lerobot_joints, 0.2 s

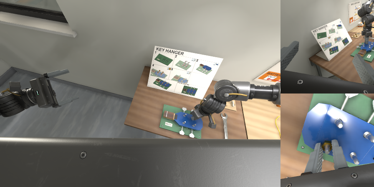R joints 65 55 -106 118 -63 -30 128, 339 -343 56, 0 0 -100, -35 94 0, 20. L joints -30 58 23 130 -32 28 -147, 379 295 356, 47 -88 -7, -83 -41 -39, 110. Torso joints 885. Base. Camera 117 0 744, 50 0 -87, 1 -100 0
{"right_j1.pos": 64.9, "right_j2.pos": 54.6, "right_j3.pos": -106.2, "right_j4.pos": 118.3, "right_j5.pos": -63.0, "right_j6.pos": -29.6, "right_j7.pos": 128.1, "right_grip.pos": 18, "left_j1.pos": -30.0, "left_j2.pos": 58.2, "left_j3.pos": 23.2, "left_j4.pos": 129.7, "left_j5.pos": -31.8, "left_j6.pos": 27.9, "left_j7.pos": -147.0, "left_grip.pos": 100, "t1.pos": 885.3, "forward.pos": 0.0, "left.pos": 0.0, "turn_left.pos": 0.0}

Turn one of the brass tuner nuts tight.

{"right_j1.pos": 64.8, "right_j2.pos": 54.7, "right_j3.pos": -106.0, "right_j4.pos": 118.3, "right_j5.pos": -63.0, "right_j6.pos": -29.5, "right_j7.pos": 131.2, "right_grip.pos": 0, "left_j1.pos": -30.0, "left_j2.pos": 58.2, "left_j3.pos": 23.2, "left_j4.pos": 129.7, "left_j5.pos": -31.8, "left_j6.pos": 28.0, "left_j7.pos": -147.0, "left_grip.pos": 100, "t1.pos": 885.4, "forward.pos": -0.1, "left.pos": 0.0, "turn_left.pos": 0.0}
